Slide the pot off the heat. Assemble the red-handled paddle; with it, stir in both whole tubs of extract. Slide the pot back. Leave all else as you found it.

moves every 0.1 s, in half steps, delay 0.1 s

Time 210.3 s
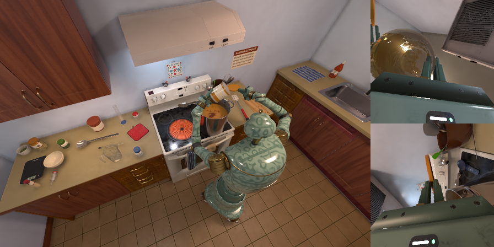C551 R616714524445526580515597478009e705736459 L553686492558446561435425495007e520766406

L496498498501500497500
L499498498501500497500
L499498498501500497500
L499496498499500496500
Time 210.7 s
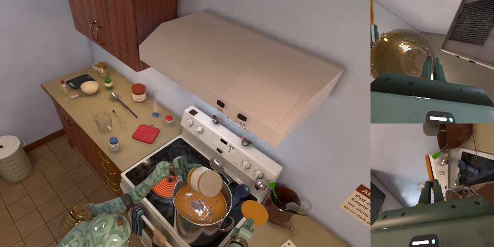C544 R588756369552526581486597478009e562778262 L534728416578445471469425559007e442808412

L498496500
L498498500498500498500
L496498501497500496500
hold
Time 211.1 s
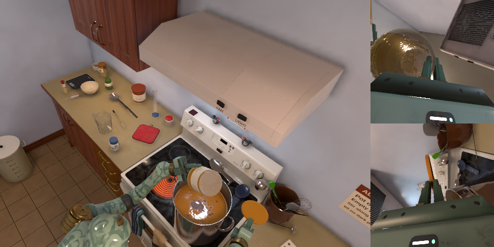C544 R588756369552526581486597478009e562778262 L533728416577443472468427561007e442809412

L498496500498500498500
L496496503
L496498503498500498500
hold
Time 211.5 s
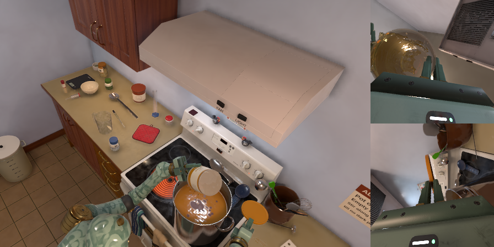C544 R588756369552526581486597478009e562778262 L533727417577443472468428561007e442809411

hold
L500498498
L501498496502500502500
L503500493505500503500
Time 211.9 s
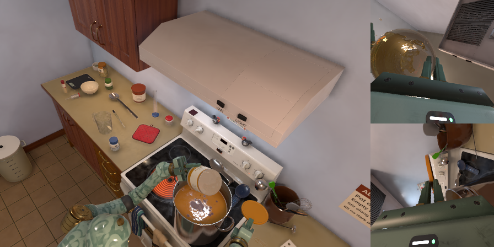C544 R588756369552526581486597478009e562778262 L533728417577442473468428561007e442809412

L505502493507500505500
L506502491509500504500
L506502491511500504500
L506502491511500504500
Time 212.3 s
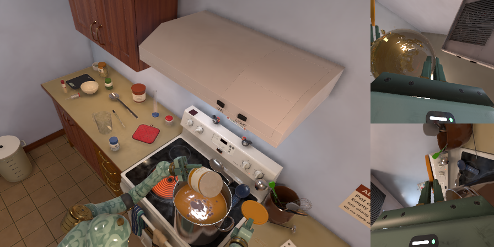C544 R588756369552526581486597478009e562778262 L535728415579447469471423556007e442807414

L506502491509500504500
L506502491509500506500
L506502491511500506500
L506502491511500504500
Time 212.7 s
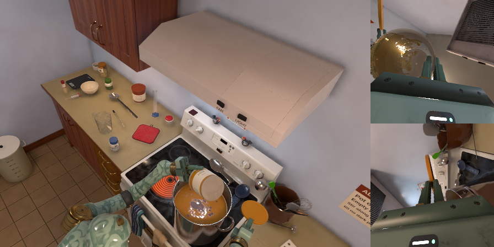C544 R588756369552526581486597478009e562778262 L536729413581454465474417549007e441804417

L506502491509500504500
L506502491509500504500
L505502493509500504500
L503502493507500505500
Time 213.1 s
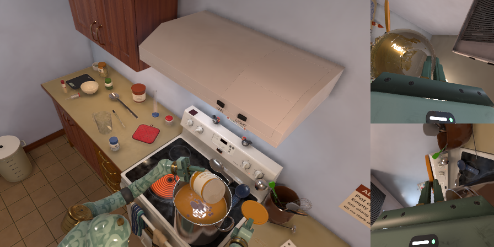C544 R588756369552526581486597478009e562778262 L538730411583461461478412542007e441801420

L503500493505500503500
L503498493504500501500
L503500495504500501500
hold
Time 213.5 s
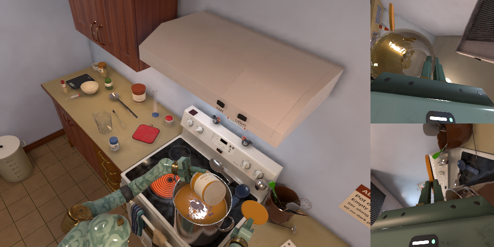C544 R588756369552526581486597478009e562778262 L539730410584464459480410538007e441799421

L500498498500500500500
L498498498500500500500
hold
hold
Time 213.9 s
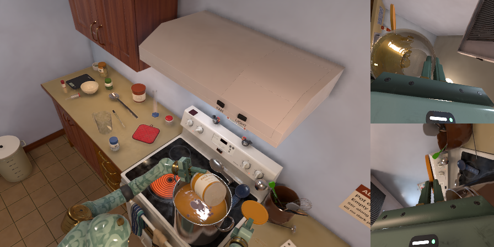C544 R588756369552526581486597478009e562778262 L539731410584465459480409538007e441799421

L498498500498500498500
hold
hold
hold
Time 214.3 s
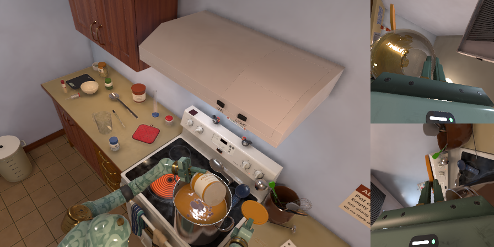C544 R588756369552526581486597478009e562778262 L539731410584464459480410538007e441799421

hold
hold
hold
L498496500498500498500
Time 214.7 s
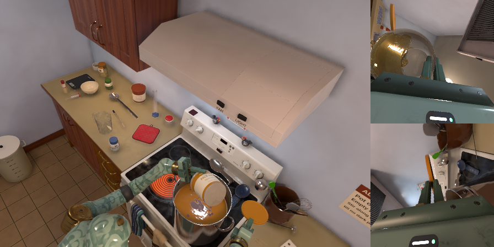C544 R588756369552526581486597478009e562778262 L539731410584464459480410538007e441799421

L496496503495500497500
L495496505493500497500
L493496505491500498500
L493494503491500496500
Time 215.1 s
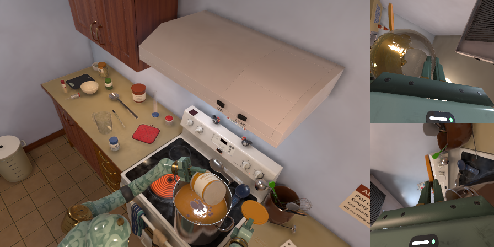C544 R588756369552526581486597478009e562778262 L538730411583461461479412542007e441801420

L491494506491500494500
L491494508491500494500
L491496508491500494500
L493494505491500496500
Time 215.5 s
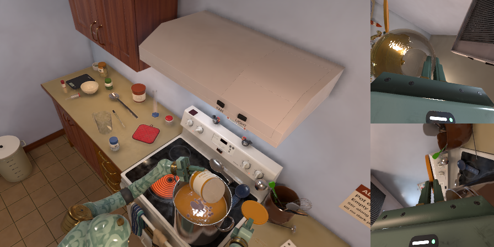C544 R588756369552526581486597478009e562778262 L537729413582455464475416548007e441804418

L493494505491500496500
L495496505491500496500
L494496503493500497500
L494496503495500497500
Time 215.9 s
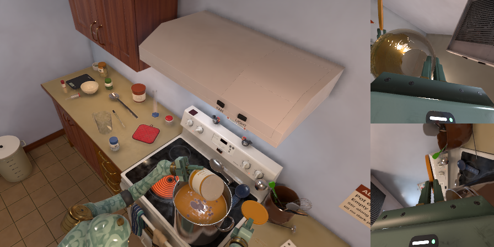C544 R588756369552526581486597478009e562778262 L536729414580451466473419553007e441805416

L496498503495500497500
L498498500
hold
hold
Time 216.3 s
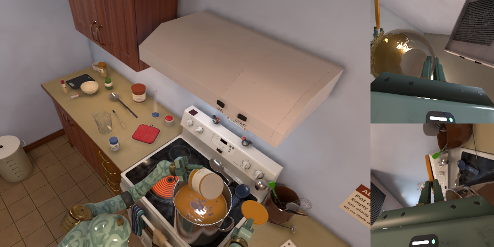C544 R588756369552526581486597478009e562778262 L535729414580449467472421554007e441806415

hold
L500498498502500500500
L501500496502500502500
L501500496503500504500
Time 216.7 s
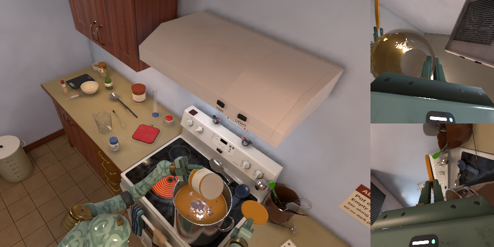C544 R588756369552526581486597478009e562778262 L535729414580450467472420553007e441806416

L501500496505500503500
L503500493507500503500
L505502493507500503500
L507502493509500502500
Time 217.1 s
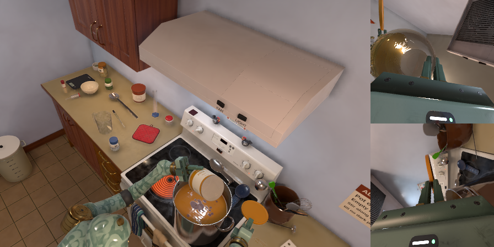C544 R588756369552526581486597478009e562778262 L536729413581454465474417550007e441804417

L507502493509500504500
L505502493509500504500
L504502491509500504500
L504500491507500505500
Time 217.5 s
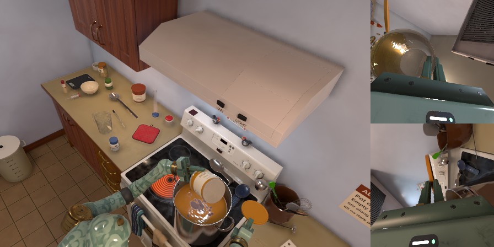C544 R588756369552526581486597478009e562778262 L538730412583459462477413544007e441801420

L503500493507500503500
L503500495507500503500
L503500495505500503500
L501500496502500502500
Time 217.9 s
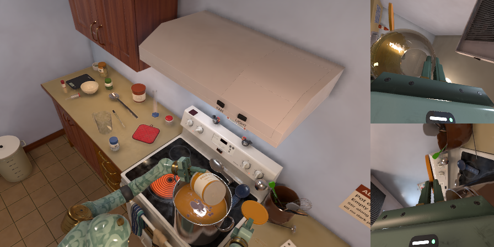C544 R588756369552526581486597478009e562778262 L539730410584464459480410539007e440799421

L500500498502500500500
L500498498
hold
hold
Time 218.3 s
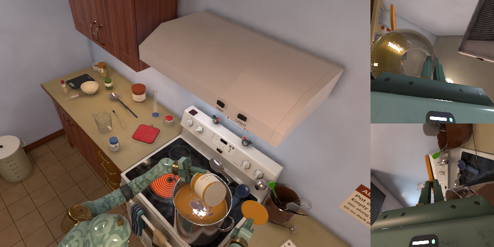C544 R588756369552526581486597478009e562778262 L539731410584465459480409537007e440799421

L496498501498500498500
L496498503496500499500
L496496503496500499500
L494496503495500497500
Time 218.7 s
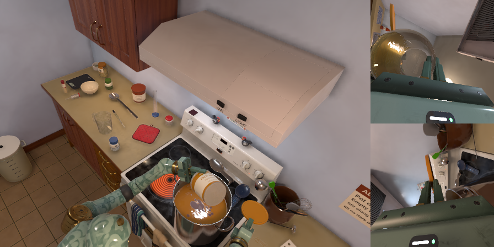C544 R588756369552526581486597478009e562778262 L539730410584464460480410539007e440799421

L494496503493500495500
L493496503491500496500
L493494505491500496500
L491494508491500496500
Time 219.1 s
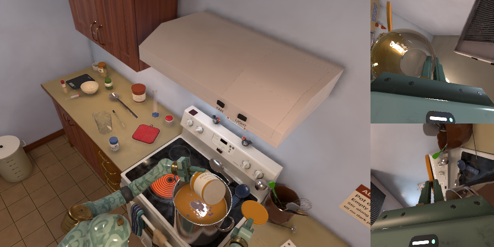C544 R588756369552526581486597478009e562778262 L538730411583459462477413544007e440802419

L491496508489500494500
L491496508489500494500
L491494508489500494500
L491494508489500494500
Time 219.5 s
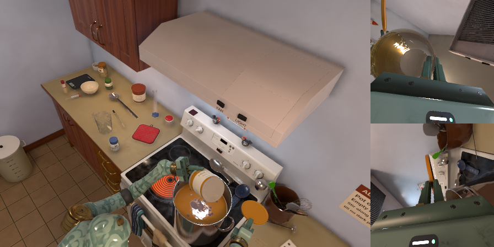C544 R588756369552526581486597478009e562778262 L536729413581453465474418550007e441805417

L491494506489500494500
L491494508489500494500
L491494508489500494500
L491494508489500494500
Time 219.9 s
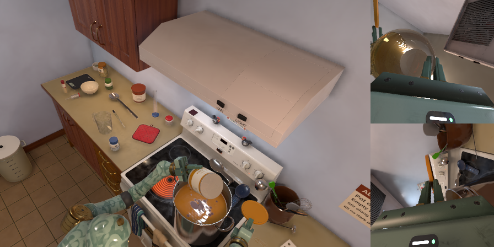C544 R588756369552526581486597478009e562778262 L534728415579447469471423557007e441807414

L491494508491500494500
L493496505493500495500
L496498503495500497500
hold
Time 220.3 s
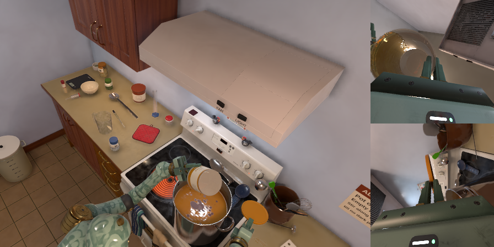C544 R588756369552526581486597478009e562778262 L533728417577442473468428562007e442809412

hold
hold
hold
hold
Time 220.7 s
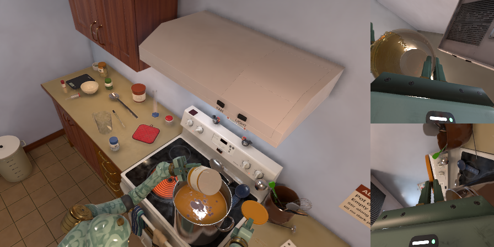C544 R588756369552526581486597478009e562778262 L533728417577442473468428562007e442809412

hold
hold
hold
hold
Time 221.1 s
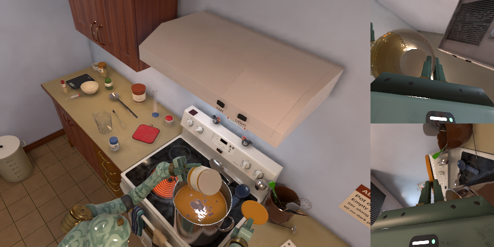C544 R588756369552526581486597478009e562778262 L533728417577442473468428562007e442809412

hold
hold
hold
hold
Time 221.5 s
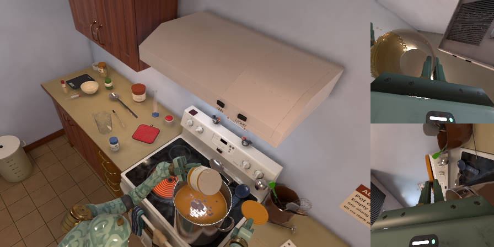C544 R588756369552526581486597478009e562778262 L533728417577442473468428562007e442809412

hold
hold
hold
L500498498500500500500
